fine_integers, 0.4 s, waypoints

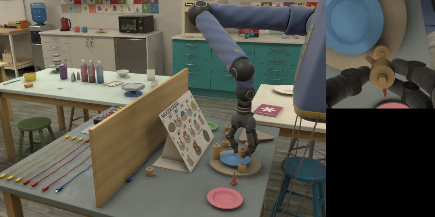R 363 158 127, 0 -1 -100, -93 37 0, 23, tips 0 -24 176, 15 23 178, -15 20 178. Base. Camera 229 1478 786, 33 -88 -34, -94 -34 -2
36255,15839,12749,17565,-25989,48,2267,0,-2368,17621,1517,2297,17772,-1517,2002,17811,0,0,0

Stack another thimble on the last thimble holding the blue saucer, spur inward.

35825,14813,9400,17556,-25980,53,775,0,-1212,17231,1517,1496,17499,-1517,1123,17526,22,-15,0
